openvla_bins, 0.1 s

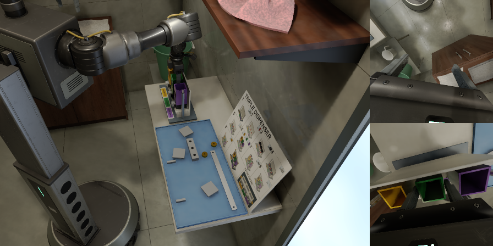R -41 -231 1521, -1 69 72, 22 71 -67, 62. L -599 -600 1515, -1 69 72, -88 -34 32, 110. Camera 1941, 1 -69 -72

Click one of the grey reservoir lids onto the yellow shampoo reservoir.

128 124 124 128 128 128 144 128 128 128 128 128 128 255
